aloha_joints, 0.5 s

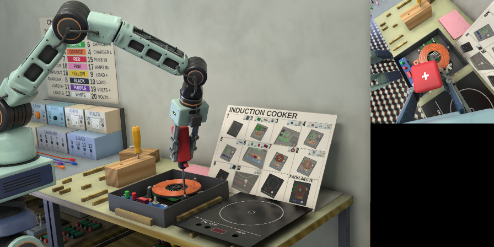R joints 76 43 33 86 0 68 -118, 395 -343 187, 14 39 -91, 94 -34 0, 41. Torso joints 378. Base. Camera -723 -1419 613, 71 67 -21, 67 -74 -7
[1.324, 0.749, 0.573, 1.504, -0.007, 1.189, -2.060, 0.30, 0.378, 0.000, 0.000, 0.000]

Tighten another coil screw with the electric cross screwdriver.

[1.320, 0.757, 0.568, 1.519, -0.016, 1.160, -2.060, 0.20, 0.377, 0.000, 0.000, 0.000]
